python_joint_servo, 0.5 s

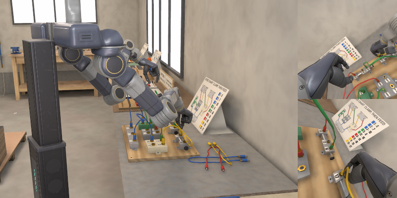R joints 7 46 -62 62 22 -54 36, 594 26 948, -1 7 -100, 96 27 1, 0, tips 15 37 124, 16 55 125, 6 44 67, -9 40 59, -21 40 54. L joints -10 45 33 100 8 -106 -42, 548 226 1173, 13 -6 -99, -90 42 -14, 14, tips 15 -27 124, 15 -68 126, 7 -44 74, -10 -41 65, -21 -39 59. Torso joints 741. Base. Camera -430 -1286 1524, 52 82 -25, 85 -53 -1
right.servo_j([0.122, 0.799, -1.080, 1.083, 0.386, -0.944, 0.625])
right.gripper.move(0.000)
right.move_thumb(0.015, 0.037, 0.124)
right.move_index(0.016, 0.055, 0.125)
right.move_middle(0.006, 0.044, 0.067)
right.move_ring(-0.009, 0.040, 0.059)
right.move_little(-0.021, 0.040, 0.054)
left.servo_j([-0.179, 0.793, 0.582, 1.737, 0.146, -1.851, -0.730])
left.gripper.move(0.014)
left.move_thumb(0.015, -0.027, 0.124)
left.move_index(0.015, -0.068, 0.126)
left.move_middle(0.007, -0.044, 0.074)
left.move_ring(-0.010, -0.041, 0.065)
left.move_little(-0.021, -0.039, 0.059)
torso.move(0.741)
base.move(0.000, 0.000, 0.000)

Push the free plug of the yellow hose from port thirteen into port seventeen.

right.servo_j([0.108, 0.783, -1.085, 1.022, 0.386, -0.905, 0.618])
right.gripper.move(0.001)
right.move_thumb(0.016, 0.043, 0.123)
right.move_index(0.017, 0.047, 0.123)
right.move_middle(0.006, 0.044, 0.066)
right.move_ring(-0.011, 0.042, 0.059)
right.move_little(-0.021, 0.041, 0.054)
left.servo_j([-0.176, 0.800, 0.579, 1.719, 0.142, -1.844, -0.731])
torso.move(0.740)
